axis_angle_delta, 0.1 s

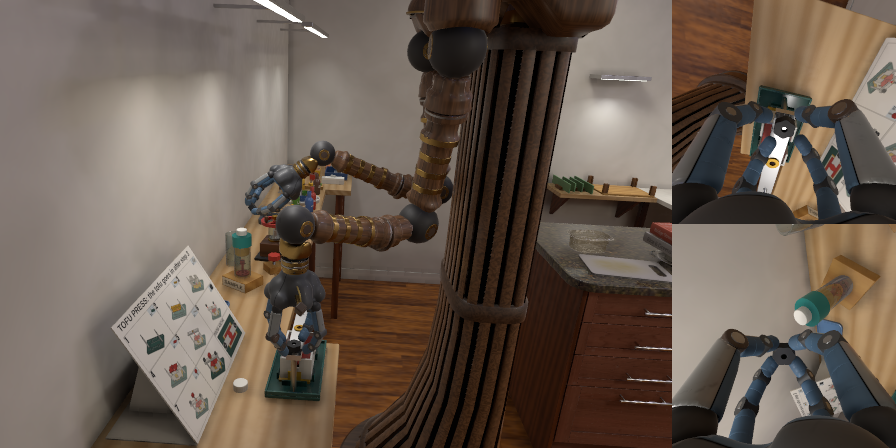R 613 -121 1189, 76 18 -62, -43 86 -28, 28, tips 0 -23 178, 23 0 178, 0 24 178, -24 0 178. L 408 433 1046, 0 0 -100, 52 85 0, 48, tips 0 35 178, 33 -2 178, -3 -33 178, -34 3 178. Base. Camera 294 1374 1659, 3 -94 -33, -100 -5 4

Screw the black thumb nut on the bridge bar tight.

right position: 0.0 0.0 0.0; gripper: 1.3; thumb: 0.1 0.6 -0.3; index: -1.0 0.0 -0.5; middle: 0.0 -1.2 -0.6; ring: 0.9 0.0 -0.4
left position: 0.0 0.0 0.0; gripper: 5.3; thumb: 0.0 0.1 0.0; index: 0.3 0.1 0.1; middle: 0.2 -0.2 0.1; ring: -0.2 -0.2 0.0
base: 0.0 0.0 0.0
